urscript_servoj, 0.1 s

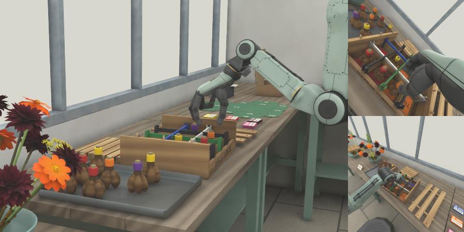R joints 52 -5 126 22 -91 -32, 396 -261 136, 0 0 -100, 97 -24 0, 49, tips 19 23 149, 31 91 150, 8 90 150, -13 48 78. Torso joints 715. Base. Camera 776 1284 467, -16 -97 -20, -99 16 1
servoj([0.9119, -0.0847, 2.2027, 0.3784, -1.5820, -0.5563])
rq_move(147)
set_thumb([0.019, 0.023, 0.149])
set_index([0.031, 0.091, 0.150])
set_middle([0.008, 0.090, 0.150])
set_ring([-0.013, 0.048, 0.078])
set_torso([0.715])
set_base([0.000, 0.000, 0.0000])

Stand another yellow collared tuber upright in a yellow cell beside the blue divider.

servoj([0.7663, -0.0732, 2.2390, 0.3029, -1.5861, -0.4238])
rq_move(142)
set_thumb([0.019, 0.022, 0.149])
set_index([0.031, 0.092, 0.150])
set_middle([0.008, 0.091, 0.150])
set_ring([-0.013, 0.048, 0.079])
set_base([0.000, 0.000, 0.0002])
